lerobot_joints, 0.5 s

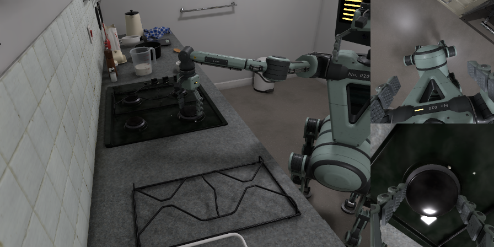R joints 106 10 86 64 76 98 116, 508 -614 37, 0 0 -100, -21 -98 0, 90. L joints 152 13 -98 89 -29 98 -104, 329 -51 261, 0 0 -100, 0 -100 0, 116. Torso joints 287. Camera 1359 -59 614, -69 -48 -54, -53 85 -7
{"right_j1.pos": 105.9, "right_j2.pos": 9.6, "right_j3.pos": 85.9, "right_j4.pos": 64.5, "right_j5.pos": 76.2, "right_j6.pos": 97.9, "right_j7.pos": 116.3, "right_grip.pos": 78, "left_j1.pos": 152.4, "left_j2.pos": 12.6, "left_j3.pos": -98.2, "left_j4.pos": 88.9, "left_j5.pos": -29.4, "left_j6.pos": 98.1, "left_j7.pos": -103.7, "left_grip.pos": 100, "t1.pos": 287.1}

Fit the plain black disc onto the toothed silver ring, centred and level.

{"right_j1.pos": 105.7, "right_j2.pos": 9.5, "right_j3.pos": 86.0, "right_j4.pos": 64.7, "right_j5.pos": 76.3, "right_j6.pos": 97.7, "right_j7.pos": 116.3, "right_grip.pos": 91, "left_j1.pos": 152.4, "left_j2.pos": 12.6, "left_j3.pos": -98.2, "left_j4.pos": 88.9, "left_j5.pos": -29.4, "left_j6.pos": 98.1, "left_j7.pos": -103.7, "left_grip.pos": 100, "t1.pos": 287.1}
